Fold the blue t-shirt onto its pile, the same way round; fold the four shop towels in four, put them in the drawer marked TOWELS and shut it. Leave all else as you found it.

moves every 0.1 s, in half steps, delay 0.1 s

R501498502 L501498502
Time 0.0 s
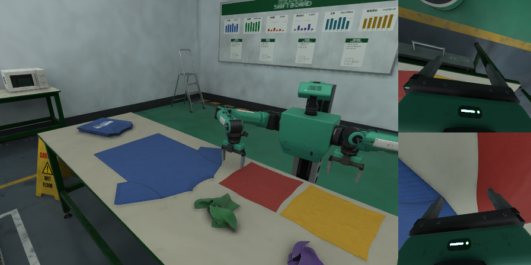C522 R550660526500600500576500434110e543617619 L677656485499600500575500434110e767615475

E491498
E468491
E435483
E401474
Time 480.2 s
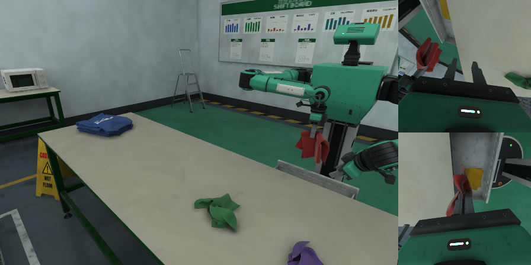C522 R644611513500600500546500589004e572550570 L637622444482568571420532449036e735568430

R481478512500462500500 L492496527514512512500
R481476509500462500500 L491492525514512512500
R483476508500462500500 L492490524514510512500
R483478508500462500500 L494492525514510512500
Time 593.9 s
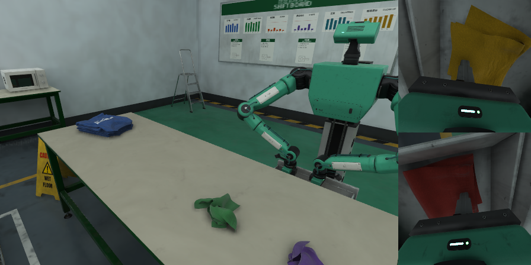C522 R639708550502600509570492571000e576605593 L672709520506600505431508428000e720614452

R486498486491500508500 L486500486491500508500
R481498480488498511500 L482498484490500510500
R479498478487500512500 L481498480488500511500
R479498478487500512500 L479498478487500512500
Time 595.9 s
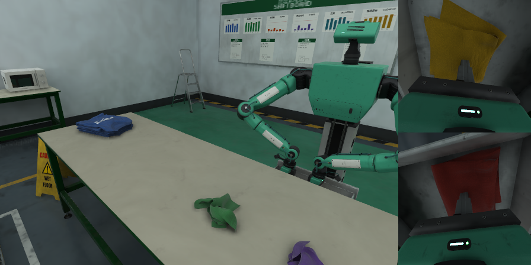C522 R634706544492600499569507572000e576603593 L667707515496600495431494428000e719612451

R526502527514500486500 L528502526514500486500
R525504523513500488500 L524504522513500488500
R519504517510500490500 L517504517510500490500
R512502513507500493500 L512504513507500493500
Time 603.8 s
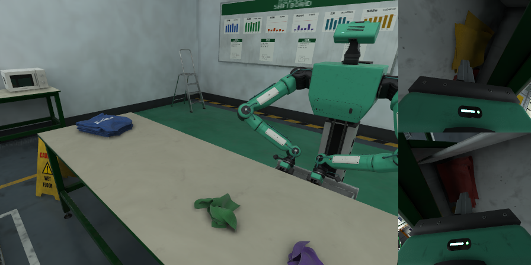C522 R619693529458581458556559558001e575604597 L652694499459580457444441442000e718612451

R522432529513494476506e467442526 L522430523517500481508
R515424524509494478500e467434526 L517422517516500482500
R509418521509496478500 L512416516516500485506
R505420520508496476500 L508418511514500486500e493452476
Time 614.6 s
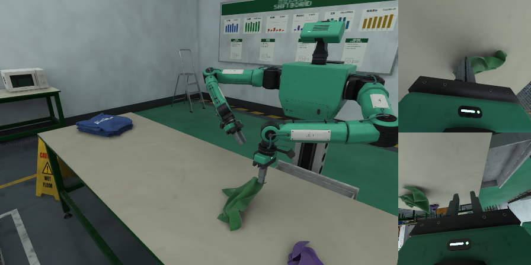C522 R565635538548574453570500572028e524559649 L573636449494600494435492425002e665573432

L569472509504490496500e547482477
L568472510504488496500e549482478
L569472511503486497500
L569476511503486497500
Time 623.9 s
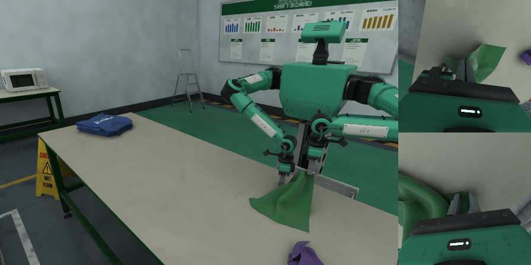C522 R604665483499600496532504595031e546560537 L619631453500600500456500410002e706570423

R500490497504500499510
R502490496506500497500
R502488496506500497500
hold
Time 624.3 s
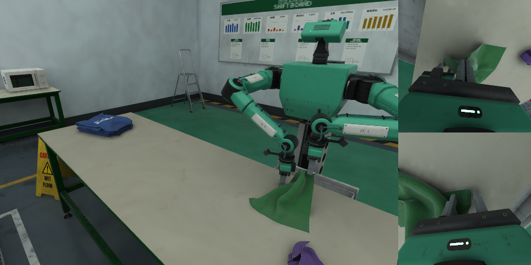C522 R604663481500600500532500595041e547560536 L619631453500600500456500410002e706570423

hold
hold
R506500503500504500500
R508504503500506500500
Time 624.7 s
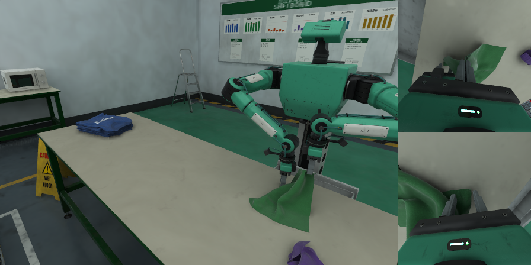C522 R605663481500600500534500594041e547560536 L619631453500600500456500410002e706570423

R510506504500506500500
R511506506500508500500
R513506505500508500500
R511506506499506501500
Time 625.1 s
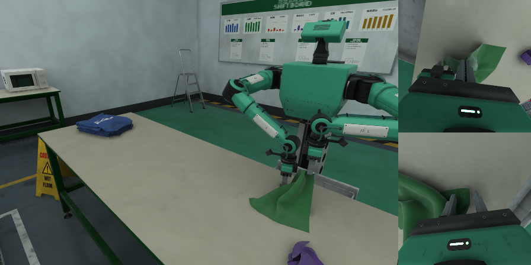C522 R607665482500600500539500592041e548561535 L619631453500600500456500410002e706570423

R507504504499504501500
R503500503500502500500
hold
hold
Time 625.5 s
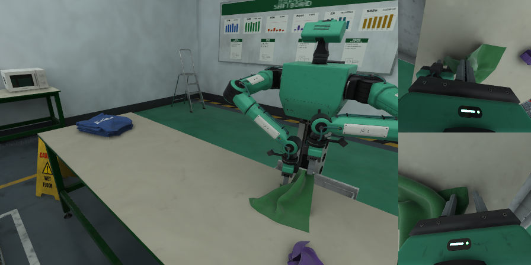C522 R608665482500600500540500592041e549562535 L619631453500600500456500410002e706570423

hold
R500506503
R500512503
hold
hold
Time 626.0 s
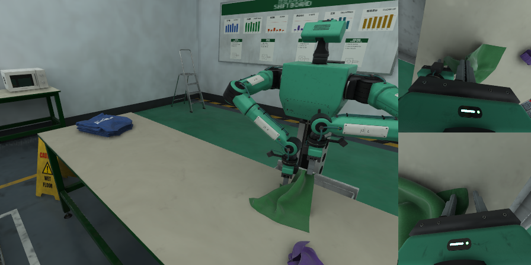C522 R608667482500600500540500592041e549563535 L619631453500600500456500410002e706570423

hold
R500502503
R499502501500500500494
R499502499
R497502497500500500493
R496502496
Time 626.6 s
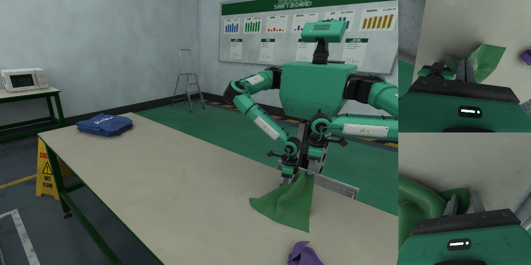C522 R607667481500600500540500592029e549563534 L619631453500600500456500410002e706570423

R496502496501500499493
R497502497
R497502497500500500494
R497502497
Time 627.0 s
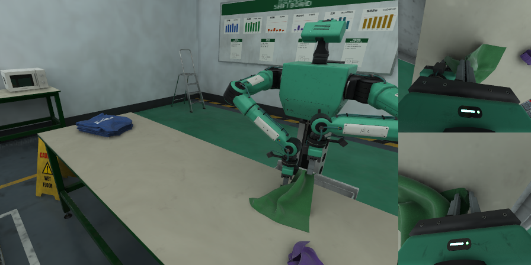C522 R607667480500600500540500592016e549563534 L619631453500600500456500410002e706570423

R497502497500500500494
R497502497
R497502497500500500497
R496502496
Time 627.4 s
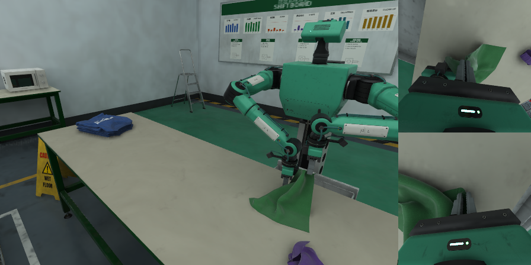C522 R606667478500600500540500592004e549563534 L619631453500600500456500410002e706570423

R497502497500500500504
hold
hold
R500502503500500500495
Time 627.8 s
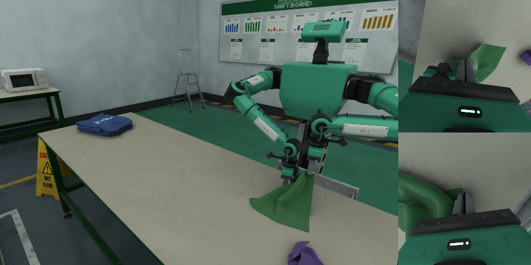C522 R606667478500600500540500591006e550564534 L619631453500600500456500410002e706570423

hold
hold
hold
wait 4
R496486507500502500500e496488501 L501488504500502500500
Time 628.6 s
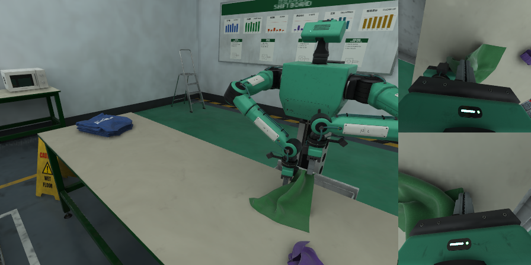C522 R606667478499600500540500591003e550564534 L619631453500600500456500410002e706570423

R490468515500506500500e486474511 L501474507500504500500e496490498
R483446522499508499500e474462522 L501460510499508499500
R478432526499512499500e470452529 L498452513499512499500e493486498
R477430531500514500500 L500452514500514500500e493480498
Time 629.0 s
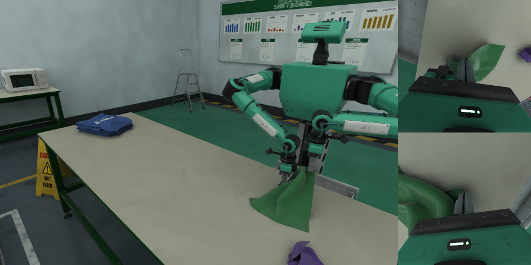C522 R603657482500600499546501589003e545555538 L619624455500600500451500413002e705567423

R475428529501512501500 L501454513501512499500
R474430531501510499500 L501458513500510500500
R470432532501510499500 L501460513500510500500
R467434535500510500500 L500462511500508500500
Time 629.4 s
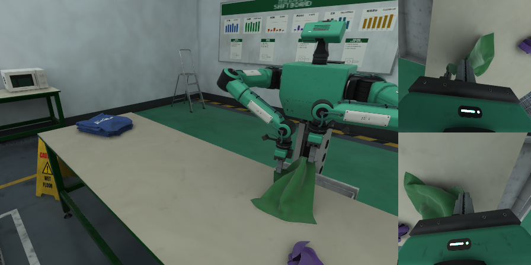C522 R598644487500600500552500585003e538545546 L619616457500600500445500417002e704562422

R465434536500508500500e473454547 L498464513500506500500
R465434536500508500500 L500466514500508500500
R465436536501508501500 L501468513500508500500
R465436536503510500500 L501468513500508500500
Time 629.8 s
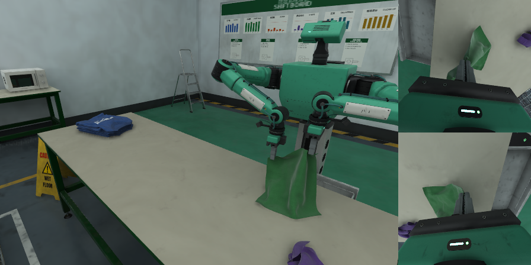C522 R589628495500600500558501581003e532535558 L619608459499600500440500420002e703560422

R465434533501510499500 L500468514499508499500
R467434535500508500500e482462556 L500468514499508499500
R468434533500508500500e486460555 L500468514500506500500
R470432532500508500500 L501466516500506500500
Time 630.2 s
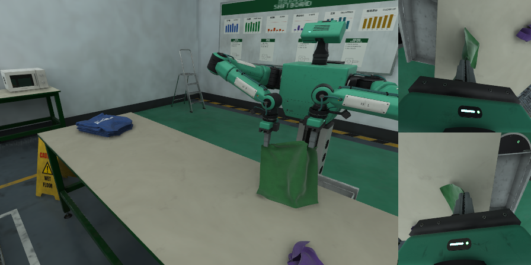C522 R583616501500600500562500578003e528527570 L619602461500600500436500423002e701556422

R471430530500506500500 L500466514500506500500
R470430529501506501500 L500464514500506500500
R472432529501506501500 L500466514500504500500
R475436526501506501500e499470545 L500468514499504499500
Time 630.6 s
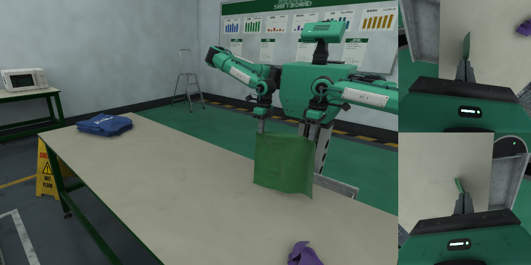C522 R577602507500600499566500575003e526521582 L618595464499600500433500426002e699553422

R478442524501506501500 L501470513499504499500
R481454518 L503476509e493482501
R486468514503504500500 L504484504
R490482510 L504492499499500499500
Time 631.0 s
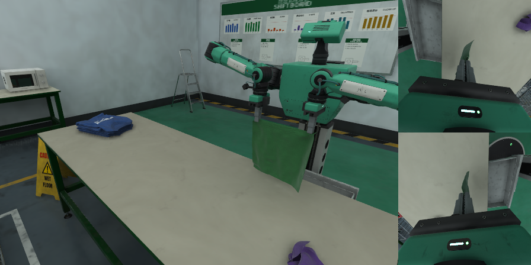C522 R573590510501600499569500572003e526516590 L618589467499600501431500428002e697550423

hold
L507500496
hold
L507500496
